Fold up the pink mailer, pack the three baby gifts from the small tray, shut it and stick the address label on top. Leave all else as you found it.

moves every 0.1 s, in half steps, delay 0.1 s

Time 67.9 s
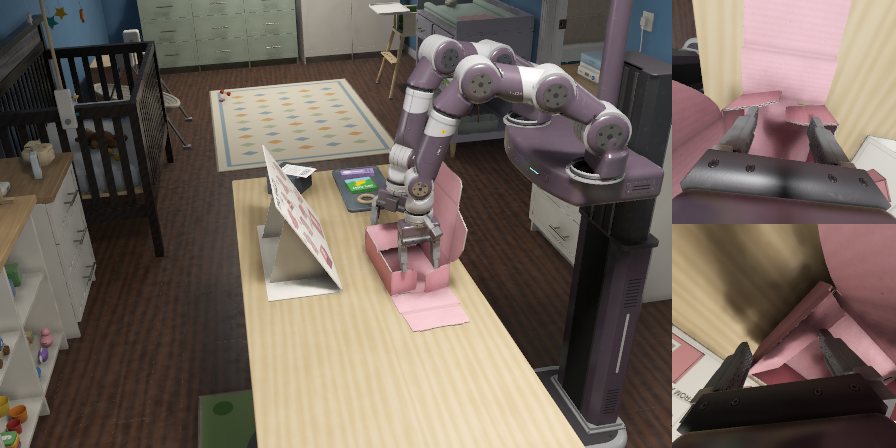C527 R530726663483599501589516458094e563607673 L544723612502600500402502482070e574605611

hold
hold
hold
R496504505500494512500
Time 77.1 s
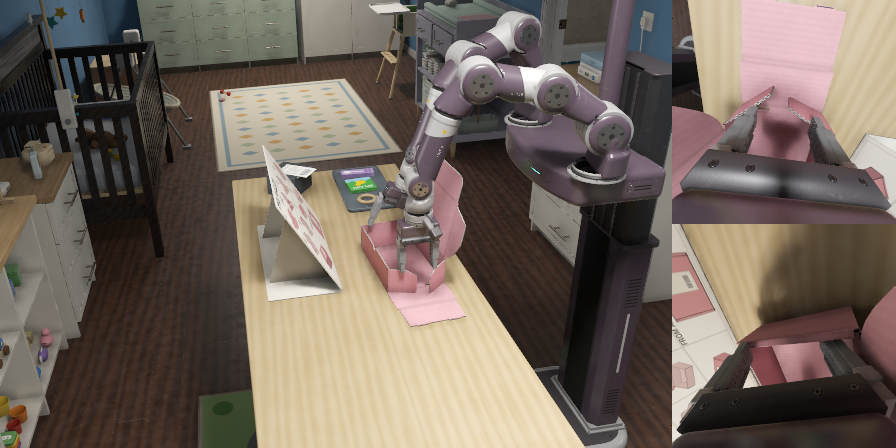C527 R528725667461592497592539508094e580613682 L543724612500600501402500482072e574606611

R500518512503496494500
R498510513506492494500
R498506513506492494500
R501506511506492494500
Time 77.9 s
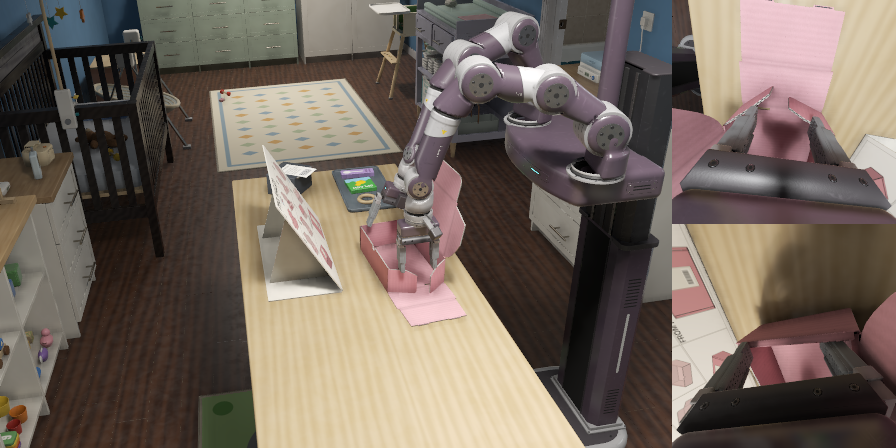C527 R527725668462592496591538512094e579613683 L543724612500600501402501482071e574606611

R504532511
hold
hold
R505532513504496495500
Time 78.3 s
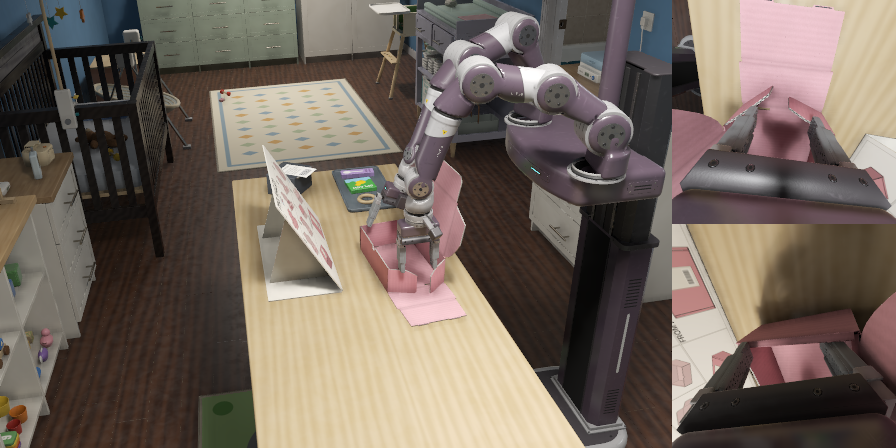C527 R527725668461592496591539513094e579613683 L543724612500600501402500482072e574606611

hold
hold
R505524513506494494500
R505514513507492496500
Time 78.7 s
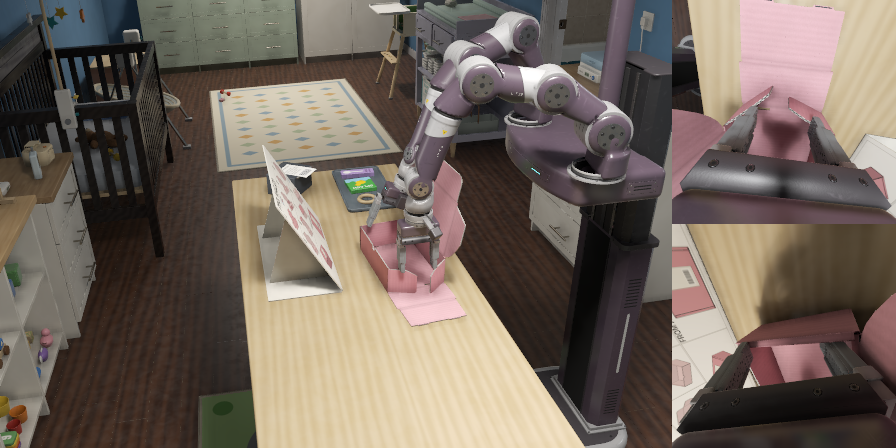C527 R527725668461592496591539513094e579613683 L543724612500600501402500482072e574606611

R505508513507490496500
R504506516509488495500
R504510516509488495500
R507518517
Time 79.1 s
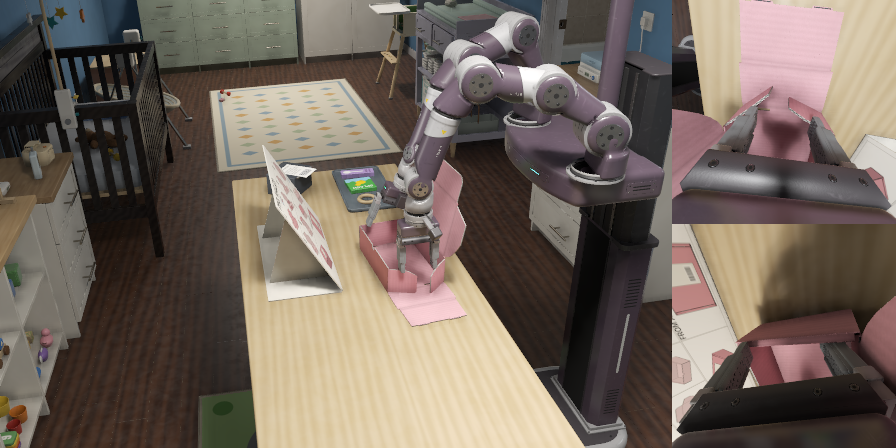C527 R526725667461592496591539515094e580613683 L543724612501600501402501482071e574606611

R509524516
R509532516
R509536516
hold
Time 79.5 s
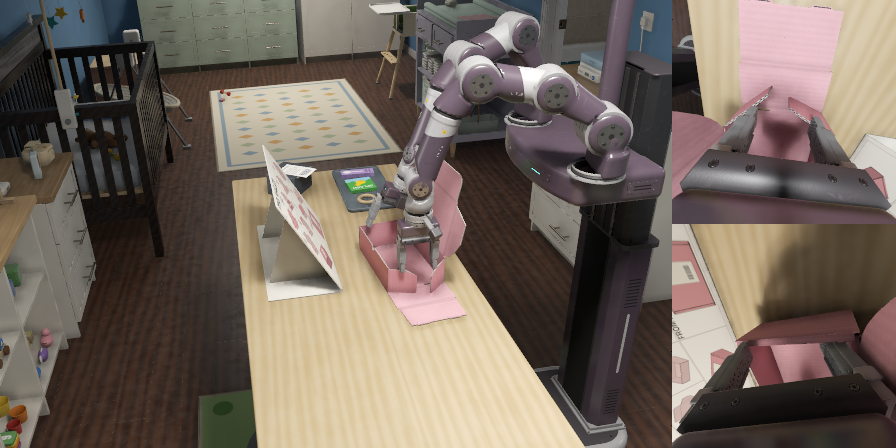C527 R526725667461592495591539516094e579614683 L543724612500600501402500482072e574606611

R507536517507494496500
hold
hold
hold
R509538516
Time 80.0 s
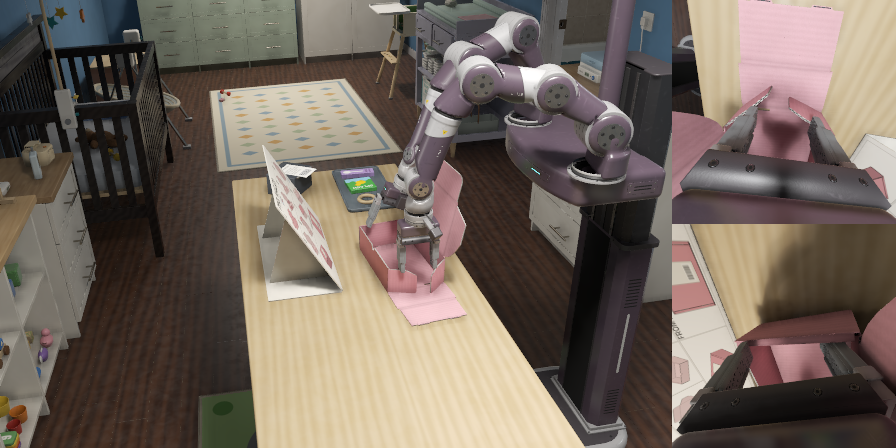C527 R526726667461592496591539516094e579614683 L543724612500600501402500482072e574606611

R509540516506496494500
R508542514
R508544514506498494500
hold
R509546516
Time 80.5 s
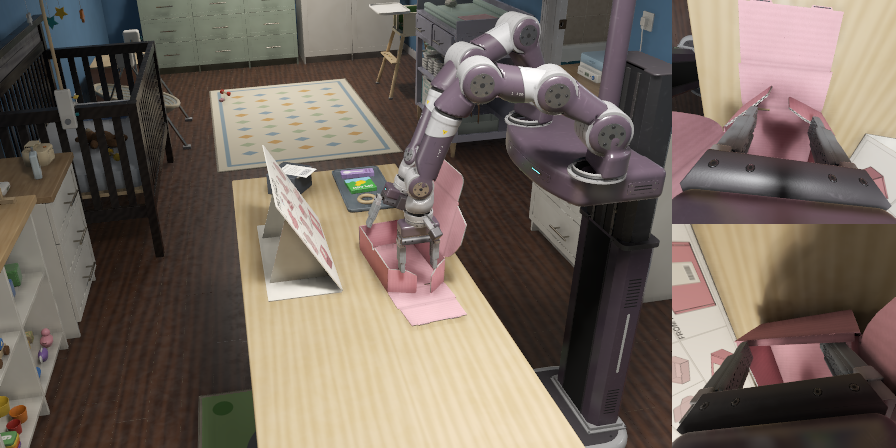C527 R526726667460592496590540516094e580615683 L543724612500600501402500482072e574606611

hold
hold
R509534516503498489500
R510522515501498490500 L505524497499502494504
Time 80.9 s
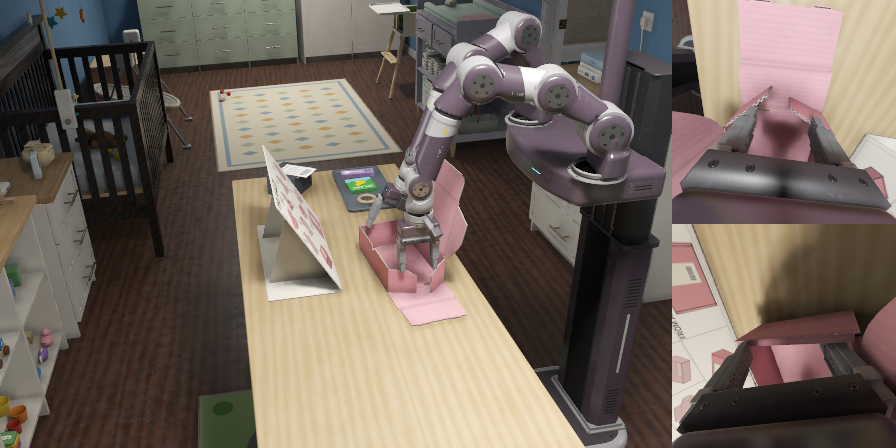C527 R526726667459591496590541516094e581615683 L543724612500600501402500482072e574606611

R509512513
R509504513501500490500 L502524499500500496500
R509502513
L502524499
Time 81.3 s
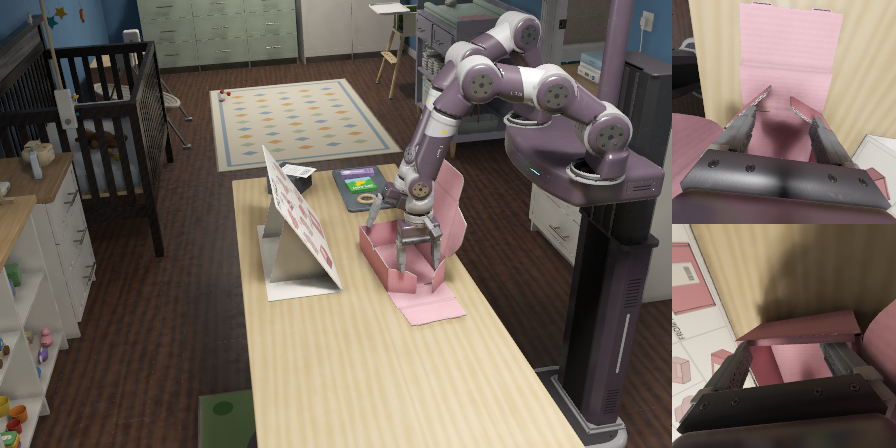C527 R527726668461592495591540515094e581614684 L544723612501600501401501483075e574606611

hold
hold
hold
R499512507 L502498499
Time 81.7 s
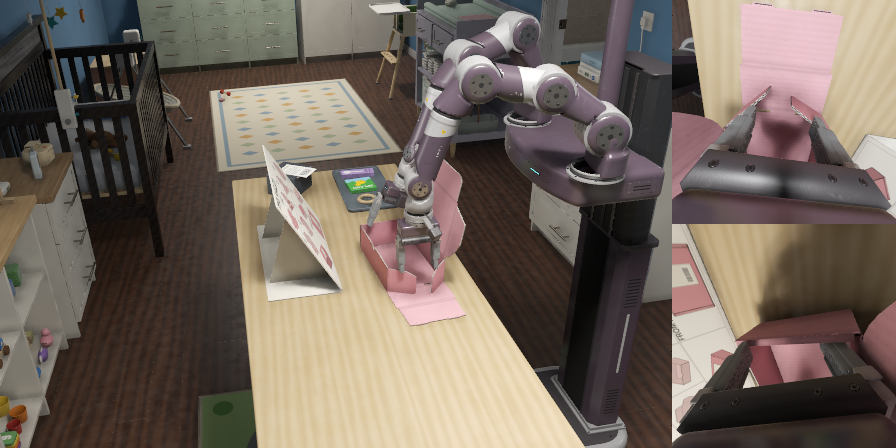C527 R527725668462592495591538515094e580613684 L544724612501600501401501483075e574606611

R496516505505498497500 L502476495500498496507
R498514501 L505470477499496498500
L517478456500492500510
L524494432501490502500
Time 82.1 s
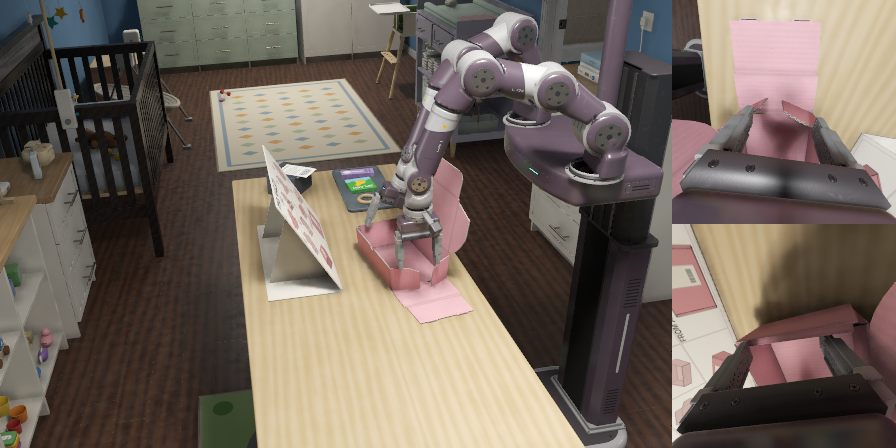C527 R526725668462592496591539515094e579613683 L544719609502600500402502482082e576602609

L526514415499488503500
L525538418498492501500
L522560428
L515582453
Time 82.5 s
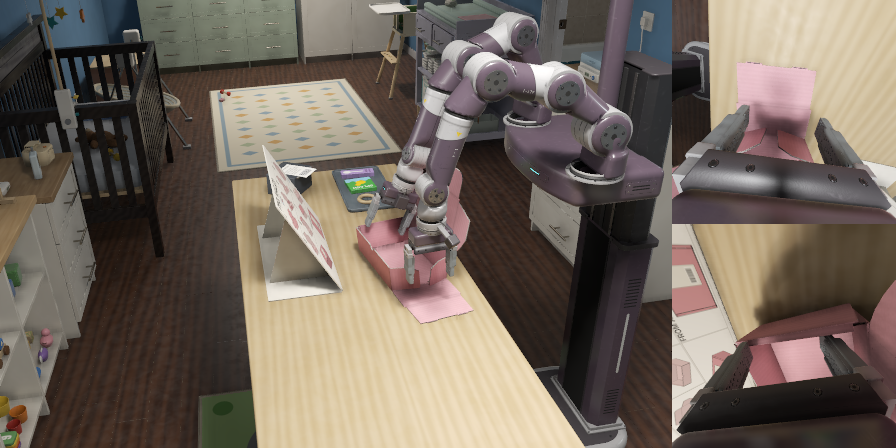C527 R526725668461592497591539516094e579613683 L550721593501600501403501475092e577602597

L508590477
L503566494
L500536500
L501518502
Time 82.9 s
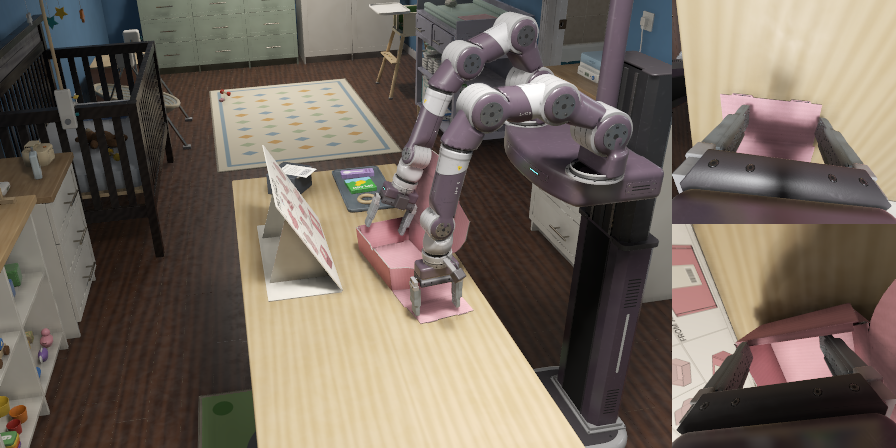C527 R526725668461592497591539515094e579613683 L552738586501600501403501474092e574616591

L500512500
L500514500
R505512502 L501516502
R507506496499504494500 L501516502
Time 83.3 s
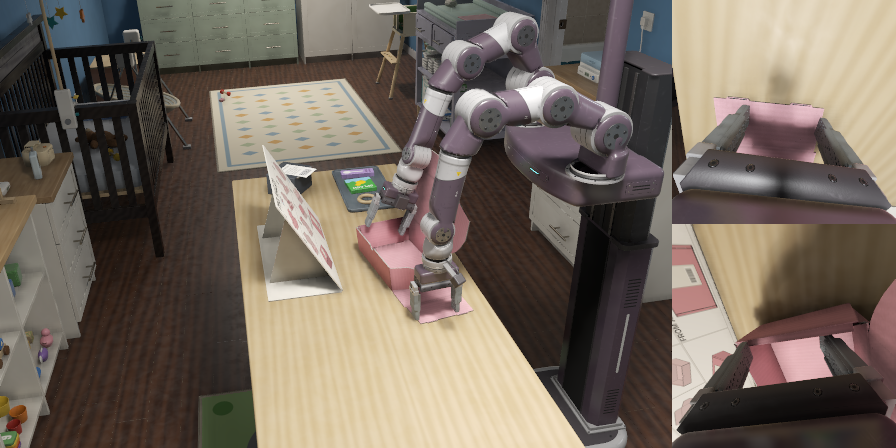C527 R526725668461592497591539516094e579613683 L552740586500600500403500474092e573618591

R508500493497510495500
R506496494495512496500
R502492499495512496500
hold
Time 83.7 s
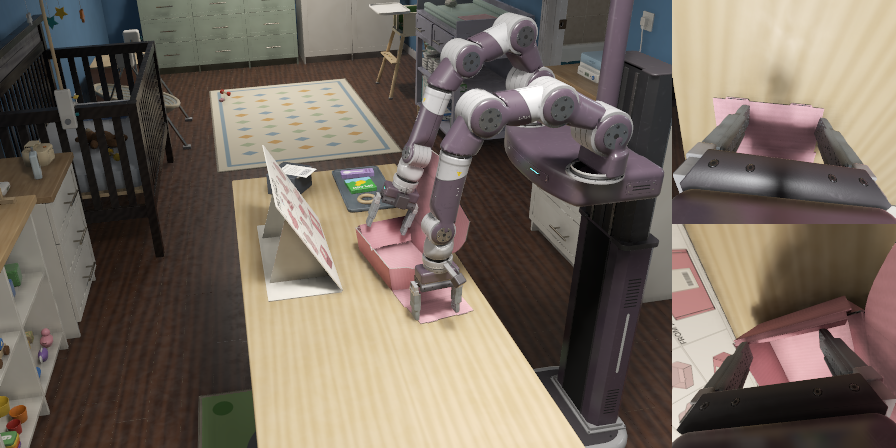C527 R527724667463593497593537509094e578611682 L552740586500600500403500474092e573618591

R501502502
R500502500500500500500
hold
R500504500
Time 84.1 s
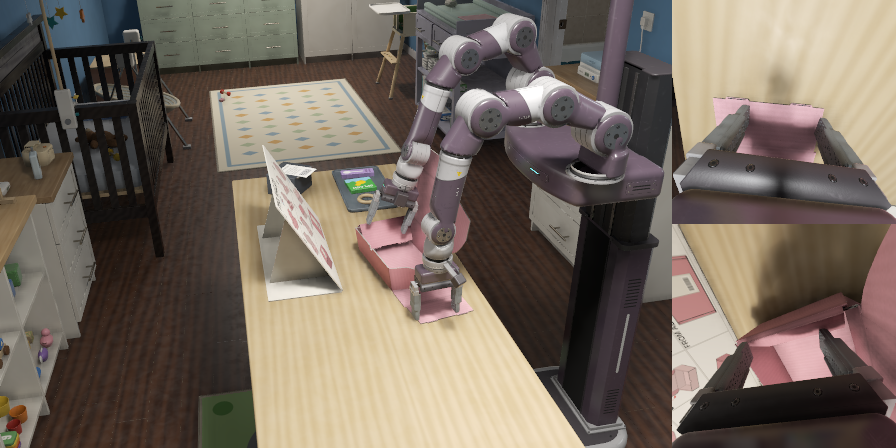C527 R527723667464593497593536505094e577610681 L552740586500600500403500474092e573618591

hold
R499504503
R494504510498492501500 L501518502
R489504517498486501500
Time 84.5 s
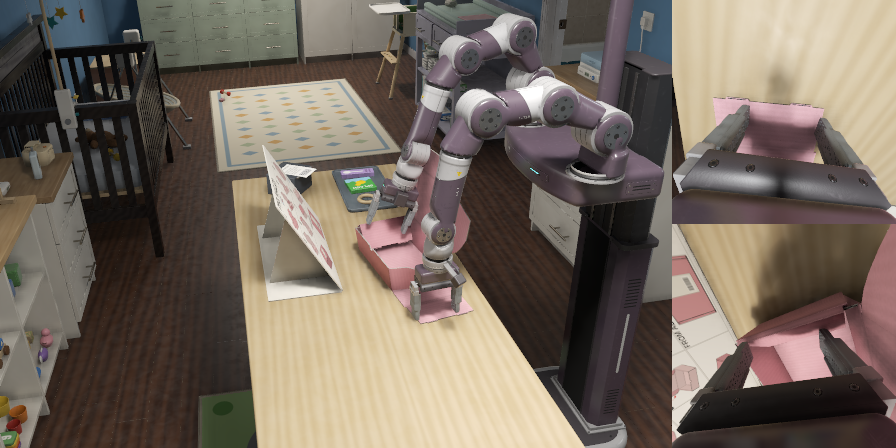C527 R527723667464593497593536505094e577610681 L552740586500600500403500474092e573618591

R488508520503486501500 L501520502
R491512521505488502500
R491514521506490503500
R490514519506490503500
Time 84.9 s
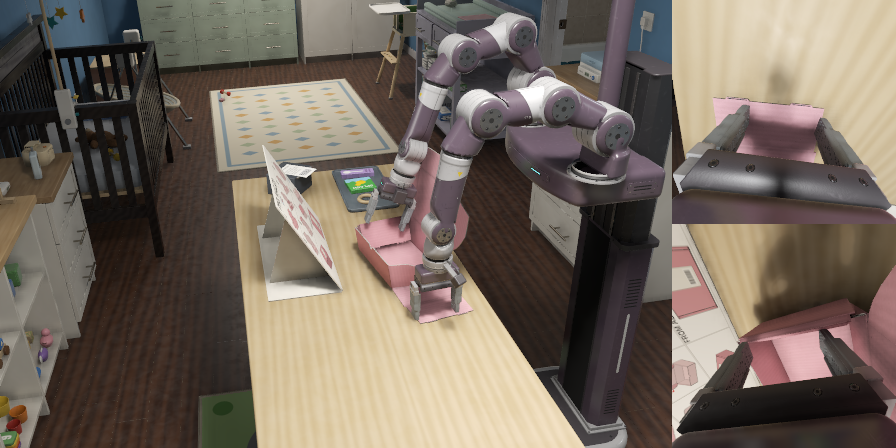C527 R526723668465593492593536512094e576609684 L551740586500600500403500474092e573619591

R490516519
hold
R492514518
R492514518509494504500
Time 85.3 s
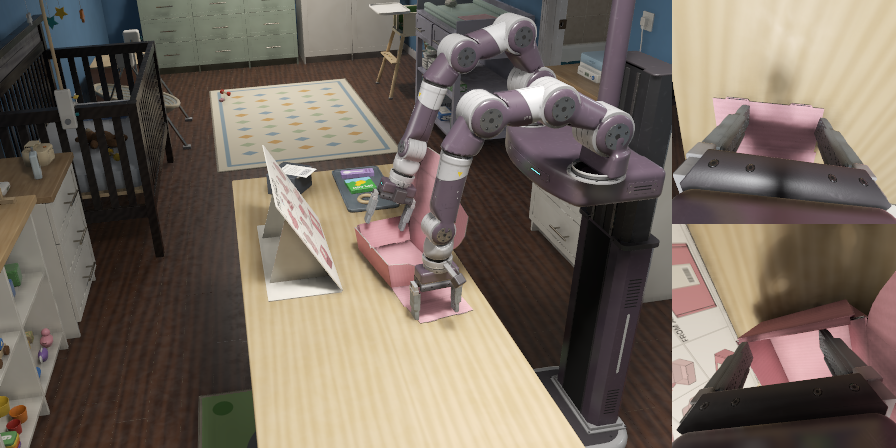C527 R526723669466593491593535514094e576610685 L551740586500600501403500474092e573619591

hold
hold
hold
hold
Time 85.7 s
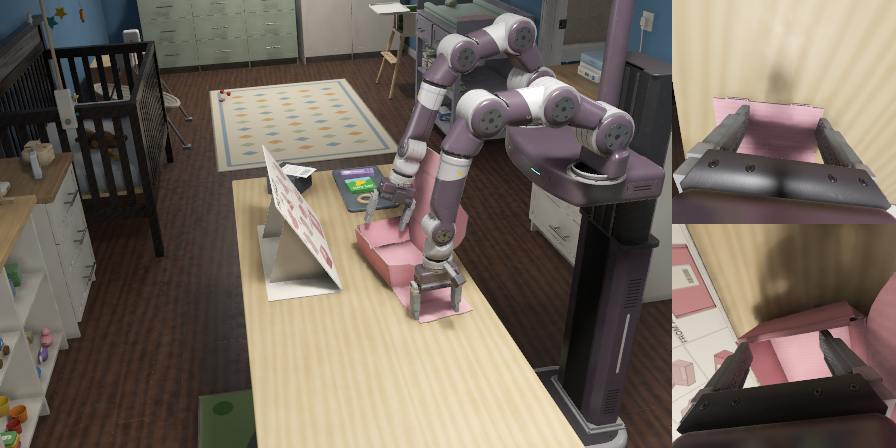C527 R526723669466594491593535514094e575610685 L551740586500600501403500474092e573619591

hold
R493510516
hold
L504520498499500498500
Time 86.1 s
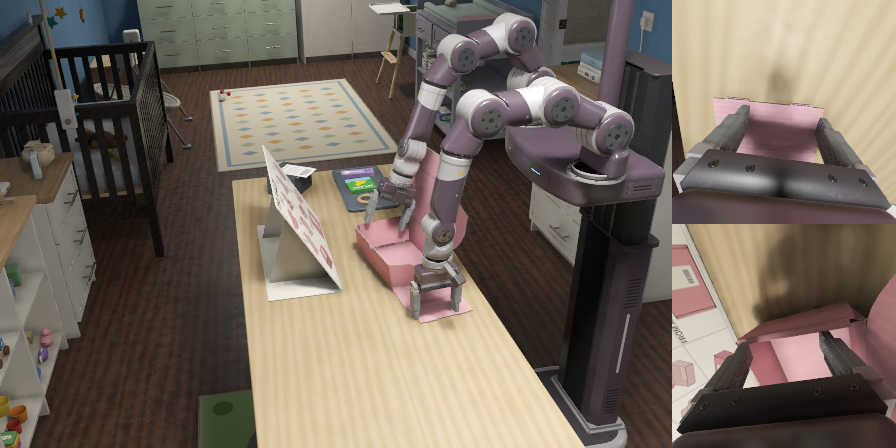C527 R526723669466593492592535514094e576610685 L551740586500600501403500474092e573619591

hold
hold
hold
hold
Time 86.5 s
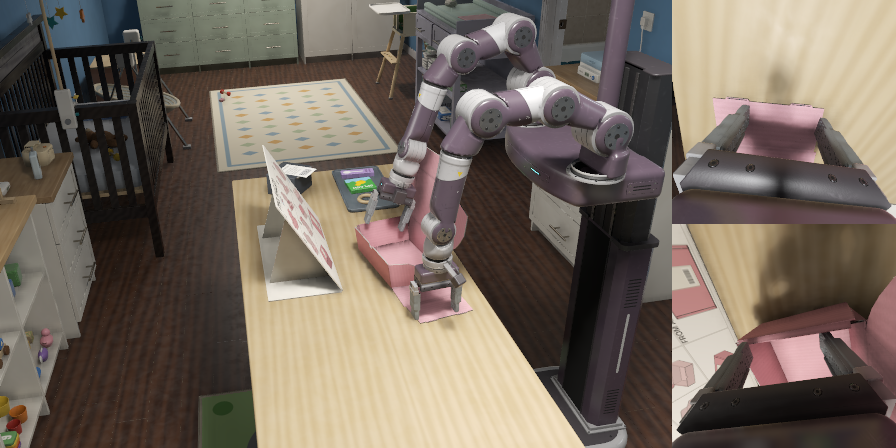C527 R525724669465593492592536515094e576610685 L551740586500600501403500474092e573618591

hold
hold
hold
hold
